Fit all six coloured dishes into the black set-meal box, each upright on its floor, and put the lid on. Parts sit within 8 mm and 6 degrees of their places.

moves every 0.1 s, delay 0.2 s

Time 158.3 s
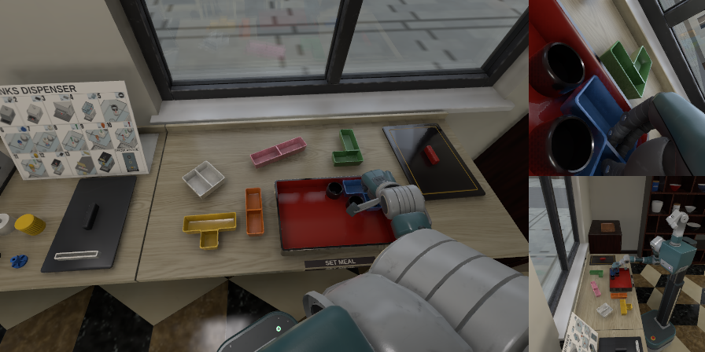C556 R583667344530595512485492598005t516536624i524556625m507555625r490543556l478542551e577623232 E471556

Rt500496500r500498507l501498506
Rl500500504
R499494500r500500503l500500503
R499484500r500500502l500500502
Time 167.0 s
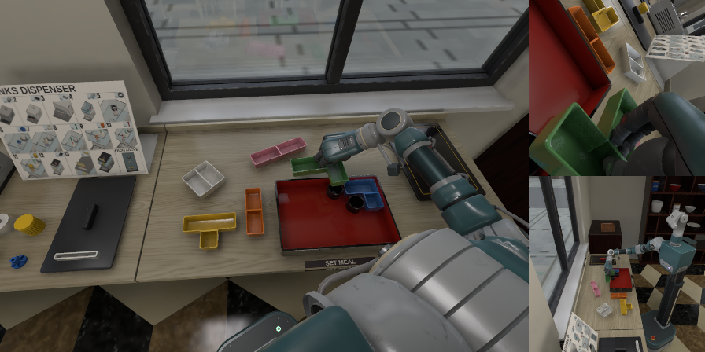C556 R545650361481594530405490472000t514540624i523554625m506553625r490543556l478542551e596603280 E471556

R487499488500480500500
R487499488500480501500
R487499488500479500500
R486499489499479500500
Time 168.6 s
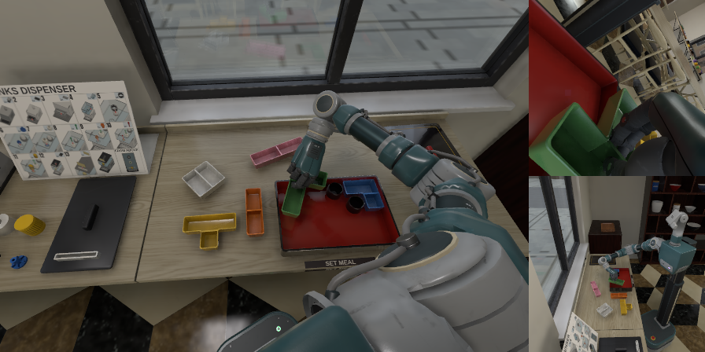C556 R523650344466594493487488401000t514540624i523554625m506553625r490543556l478542551e582596307 E471556

R489503491499484500500e487495514
R492508493500487500500e489497510
R494511495500491500500t500516495i499492497m500490495e490500507
R496509496
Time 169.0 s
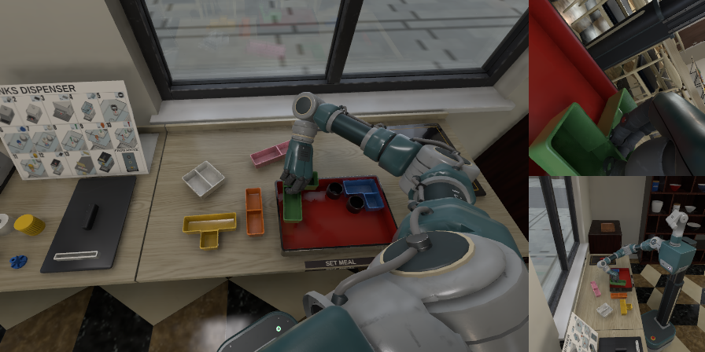C556 R518651340469594484512487402000t514540624i523554625m506553625r490543556l478542551e577594312 E471556

hold
hold
hold
hold
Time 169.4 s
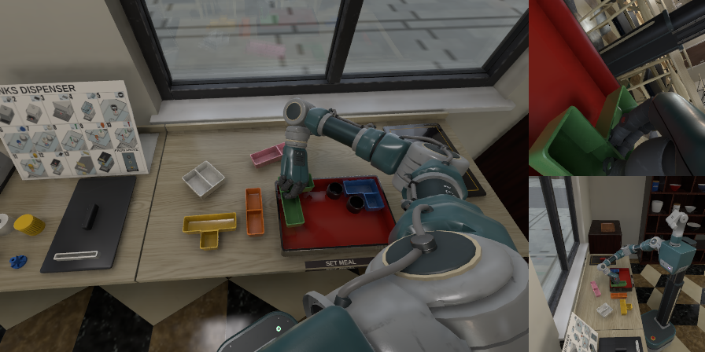C556 R517654339469594482517487402000t514539624i524553625m507553626r490543556l478542551e576595313 E471556

R500499500499502499500
R499500501498504499500
R499500501498505499500
R499500500498504500500
Rt501516493i498493497m498489494
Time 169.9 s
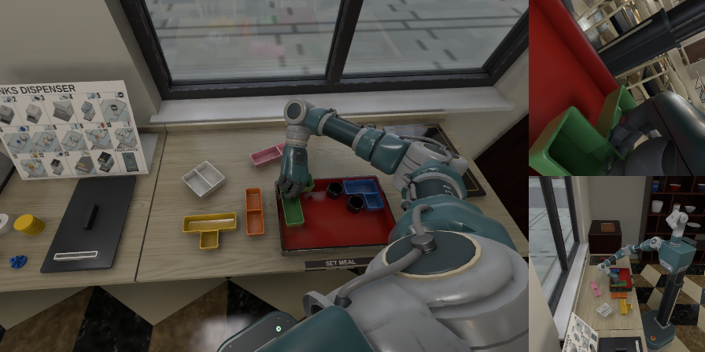C556 R517654340470594482514485402000t514539624i524553625m507553626r490543556l478542551e575595313 E471556

hold
hold
hold
Rm501491495
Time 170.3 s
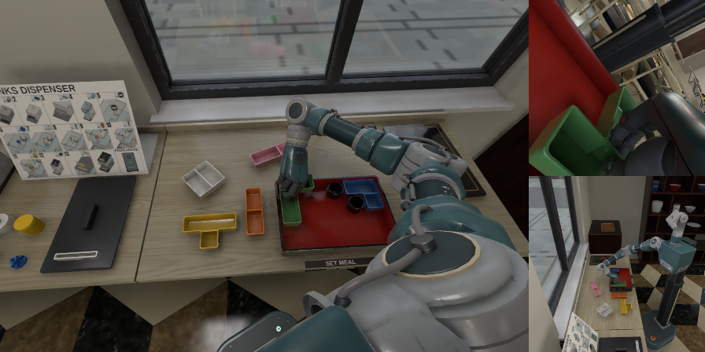C556 R517654340469593481511484402000t514539624i524553625m505553625r490543556l478542551e575595313 E471556

hold
hold
R500499498
Rm498490494
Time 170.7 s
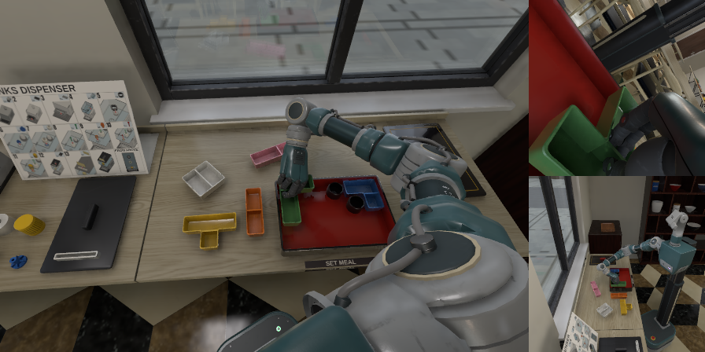C556 R517654340469593481511484402000t515539624i524553625m507553625r490543556l478542551e575595313 E471556

hold
hold
R500507499500500499500
R500515499500499499500
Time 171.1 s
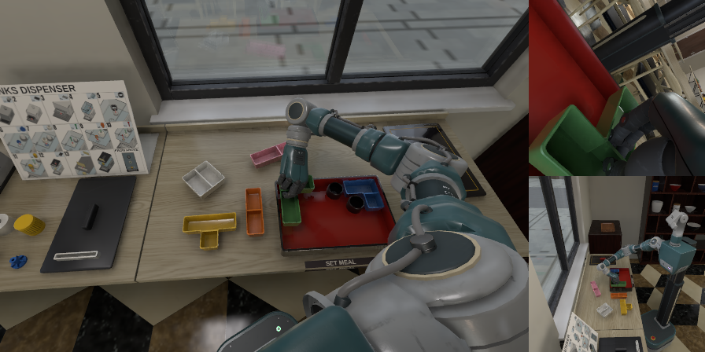C556 R517654339469593481511484402000t515539624i524553625m506553625r490543556l478542551e575595313 E471556

R500519498500499499500
R499518499
R500516499
R500514498
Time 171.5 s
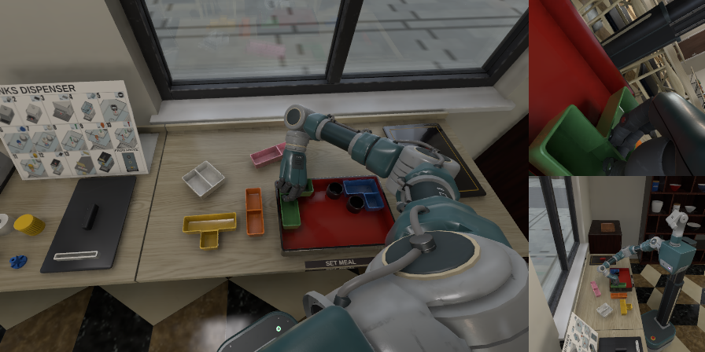C556 R517661340470593481512484402000t515539624i524553625m506553625r490543556l478542551e573598313 E471556

R500511498
R500509499
R500505499
hold
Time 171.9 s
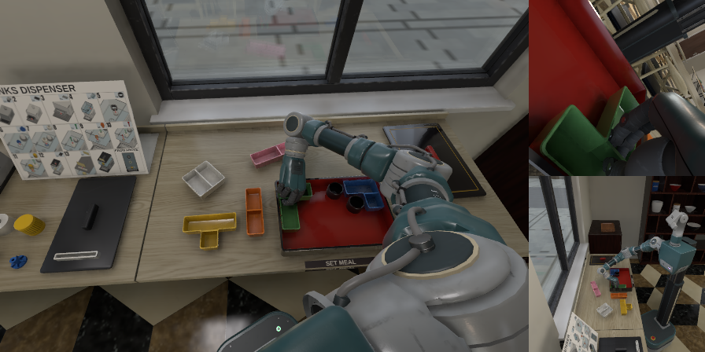C556 R517666339470593481512484402000t515539624i524553625m506553625r490543556l478542551e571600312 E471556

hold
Rt501508498i499497499m499495498
R499500499t501500500i500500501m500499500
Rt500499500i500501500m500501500
Rt500499500i500501500m500502500
Rt500498499i500502499m500502499
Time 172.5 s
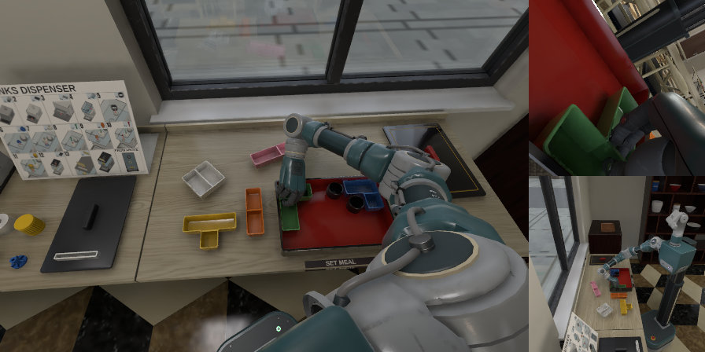C556 R517667340470593481512484402002t515538624i524554626m506554625r490543556l478542551e571600312 E471556

Rt500498500i500503500m500503500
Rt500493500i500507500m500507500r500500503l500499503
Rt500495500r500499504
Rt500496500m500505500r500498507l501498506
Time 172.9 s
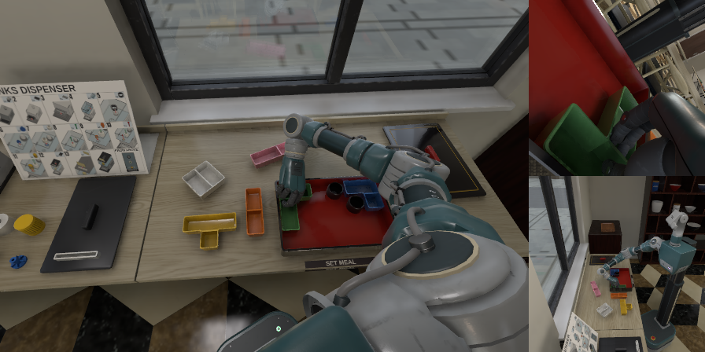C556 R517667340470593481512484402008t515535624i524558625m506558625r490543556l478542551e571600312 E471556

Ri500502500l500499503
R500494499r500500504l500500503
R500485499r500500502l500500502
R498474498r500500502
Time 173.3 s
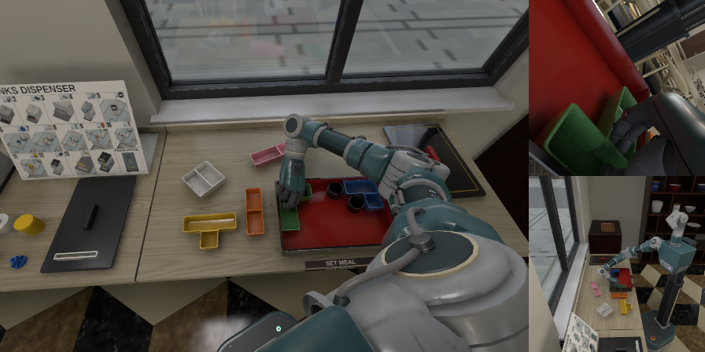C556 R517666339470593481512484402017t515531624i524562625m506563625r490541563l478540556e571600312 E471556

R495465497
R485464493501500500500r500500502l501500501
R471469487501501500500r500499501
R459479480502501500500
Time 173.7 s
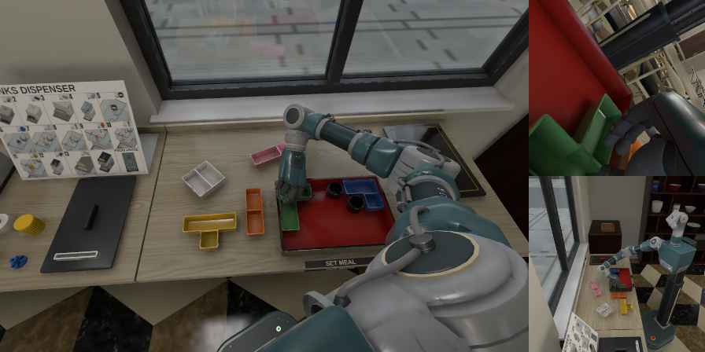C556 R514654339470594482512485402017t515531624i524563625m506563625r490541565l478540558e574596313 E471556

R452489478502501501500l500499501e484507504
R450496477502501501500
R450499477502501501500
R450500477502501501500
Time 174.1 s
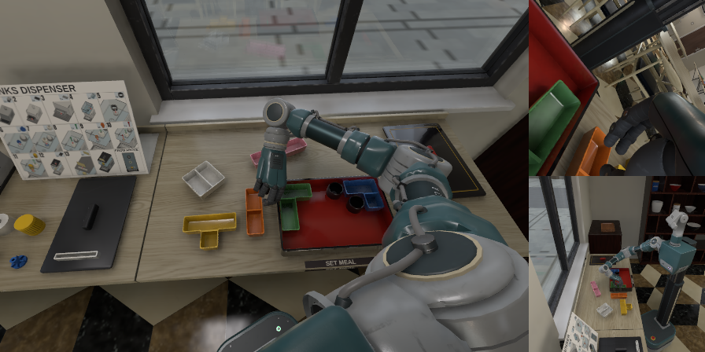C556 R497649331470594485510487401017t515531624i524563625m506563625r490540566l479539559e568599314 E471556

R450500477502501501500
R451500477502502501500
R453501478503502501500
R457504480
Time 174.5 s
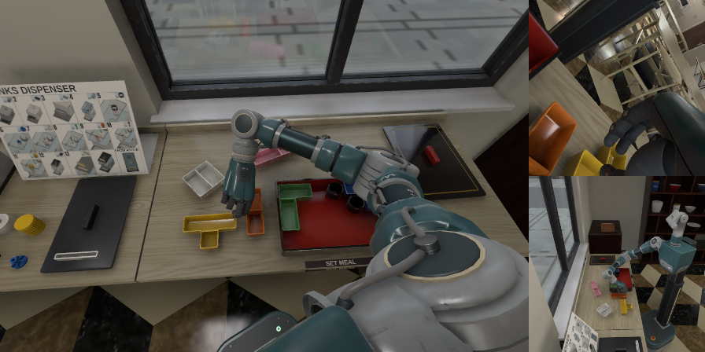C556 R477649323469594488509490401017t515531624i524563625m506563625r490540566l479539560e557605315 E471556

R463509482502500501500
R472514487
R482519491501501500500
R491516495501501500500
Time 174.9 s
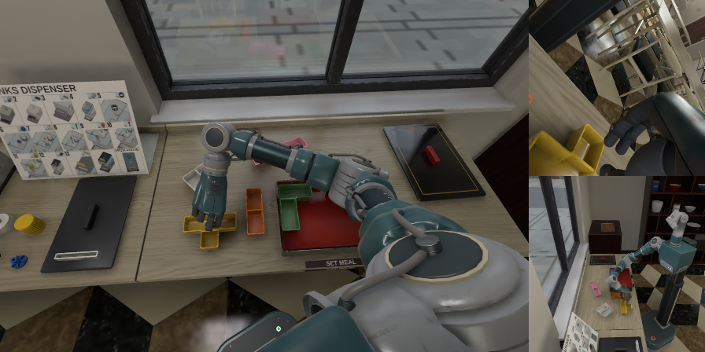C556 R462652316468594490508493401017t515531624i524563625m506563625r490540566l479539560e546609315 E471556

R497509497
hold
hold
hold
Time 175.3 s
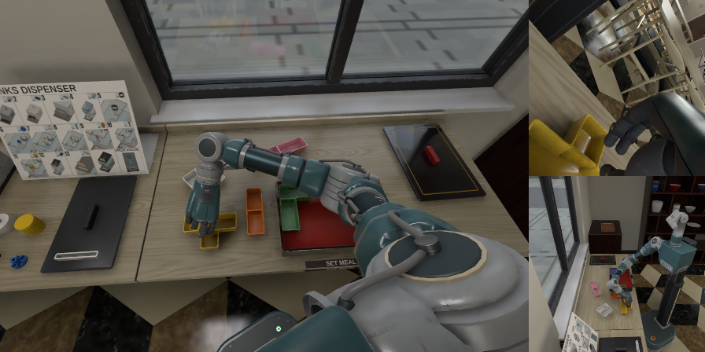C556 R460657315468594491507493400017t515531624i524563625m506563625r490540566l479539560e544611313 E471556

R501509499
R502519500
R502524499
R501521499
R500517499
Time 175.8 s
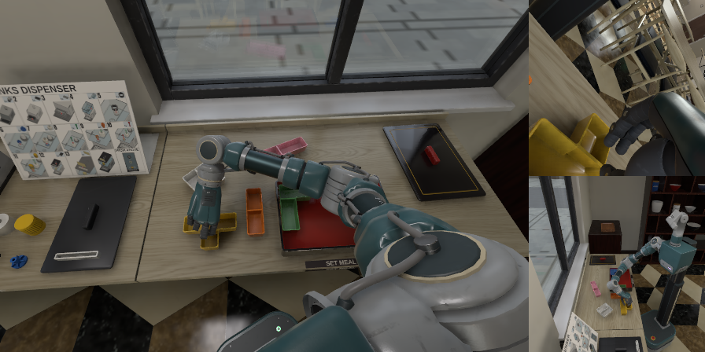C556 R460662316468594491507493401017t515531624i524563625m506563625r490540566l479539560e544612312 E471556

R500514499
R500508499
hold
hold
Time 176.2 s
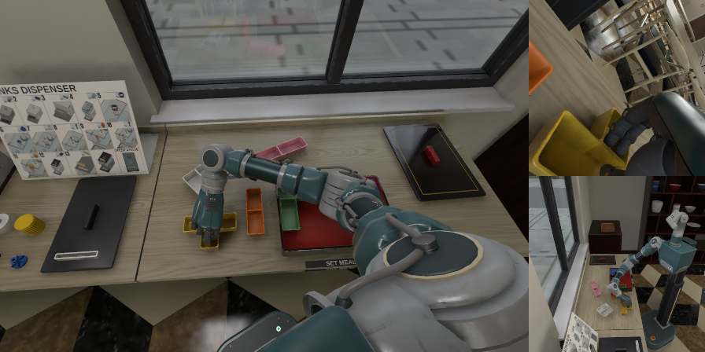C556 R461669316468594491507493401017t515531624i524563625m506563625r490540566l479539560e543614311 E471556

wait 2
Rt500502500i500498500m500498500
Rt500504500i500495500m500495500
hold
Rt500504500i500495500m500495500
